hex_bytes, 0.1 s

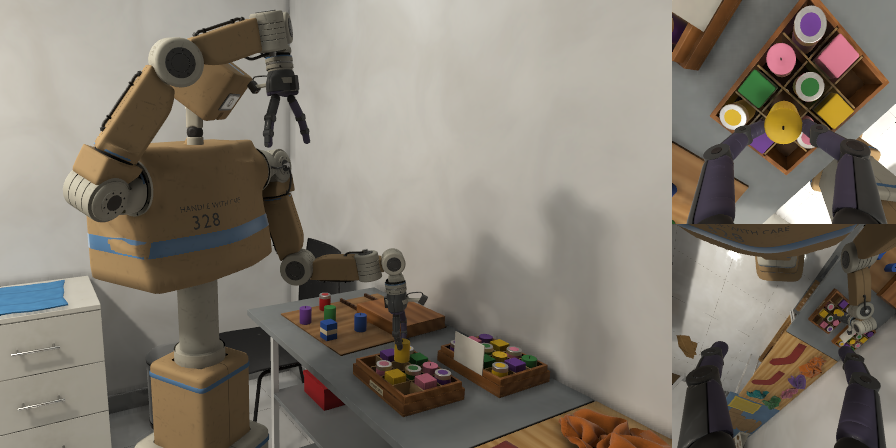R -105 72 1244, 12 99 -7, 50 0 87, 126, tips 0 -74 146, 0 74 147. L 196 655 1488, 13 99 -4, -31 0 -95, 37, tips 0 27 146, 0 -27 146. Base. Camera 781, 0 21 98, 100 -1 0

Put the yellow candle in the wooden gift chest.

8008008008008008000008008008008008008007E57FE8A1800800800D26800800800800800800800800800
